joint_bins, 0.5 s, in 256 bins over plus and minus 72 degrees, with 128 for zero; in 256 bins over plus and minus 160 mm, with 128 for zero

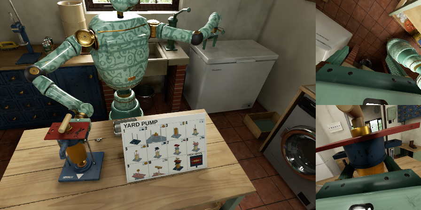R joints 51 72 -88 107 -10 -94 -27, 508 -506 218, 84 -53 4, -53 -84 -1, 77. L joints 90 27 77 87 46 132 19, 234 675 314, 0 0 -100, 0 -100 0, 110. Torso joints 385. Base. Camera 1117 -520 850, -60 48 -64, 59 80 4

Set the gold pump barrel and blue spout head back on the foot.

124 124 127 122 124 128 133 155 128 128 128 128 128 128 128 255 128 128 128 128
